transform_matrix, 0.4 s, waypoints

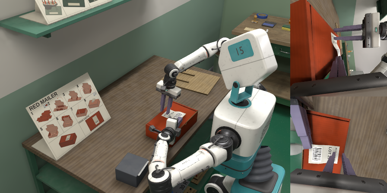R 467 -17 94, 10 1 -99, 99 -3 10, 27. L 355 19 100, 17 -96 -21, 3 -20 98, 0. Base. Camera -224 1209 1106, 47 -69 -55, -83 -56 0
right matrix: 0.025 0.994 0.103 0.467 1.000 -0.027 0.014 -0.017 0.016 0.103 -0.995 0.094; gripper: 0.027
left matrix: 0.985 0.035 0.170 0.355 0.173 -0.204 -0.964 0.019 0.001 0.978 -0.206 0.100; gripper: 0.000
base: 0.000 0.000 0.000

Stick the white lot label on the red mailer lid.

right matrix: 0.025 0.994 0.104 0.467 1.000 -0.027 0.013 -0.017 0.016 0.104 -0.994 0.089
left matrix: 0.987 0.032 0.159 0.354 0.162 -0.204 -0.965 0.022 0.001 0.978 -0.207 0.104; gripper: 0.016
